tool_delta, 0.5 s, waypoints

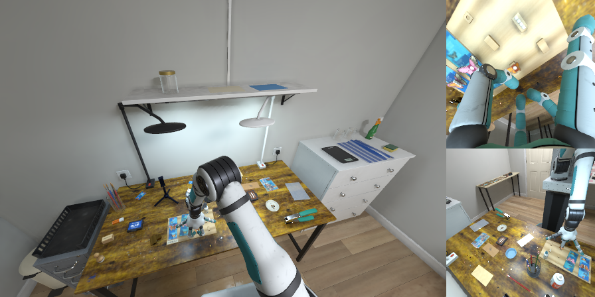R -153 883 455, -4 100 -6, 17 -5 -98, 22, tips 0 -19 132, 110 -36 132, 11 15 132, -11 16 132, -110 -35 132. Base. Camera 943, 0 56 83, 100 0 0

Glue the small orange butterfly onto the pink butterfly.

R503479544500499503501t500499500i503499497m500501501r500501501l497499497 B500500500
